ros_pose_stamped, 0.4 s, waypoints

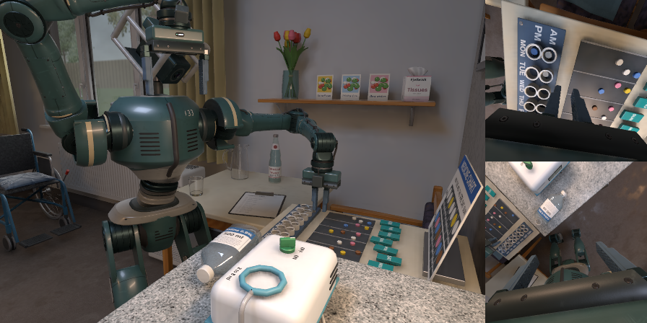R 346 -63 1284, 0 0 -100, 0 -100 0, 110. L 344 403 915, 1 0 -100, 90 43 0, 21. Base. Camera 999 -333 1287, -81 54 -23, 56 83 0
right_pose: {position: {x: 0.3464, y: -0.0634, z: 1.2844}, orientation: {x: -1.000, y: 0.000, z: 0.000, w: 0.001}}
right_gripper: {position: 0.1100}
left_pose: {position: {x: 0.3437, y: 0.4025, z: 0.9153}, orientation: {x: 0.532, y: 0.847, z: 0.001, w: 0.003}}
left_gripper: {position: 0.0207}
base: {forward: 0.0000, left: 0.0000, turn_left: 0.000}

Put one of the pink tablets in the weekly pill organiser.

right_pose: {position: {x: 0.3467, y: -0.0635, z: 1.2843}, orientation: {x: -1.000, y: 0.000, z: 0.000, w: 0.001}}
left_pose: {position: {x: 0.4579, y: 0.4192, z: 0.9041}, orientation: {x: 0.532, y: 0.847, z: 0.002, w: 0.004}}
base: {forward: -0.0002, left: 0.0000, turn_left: 0.000}
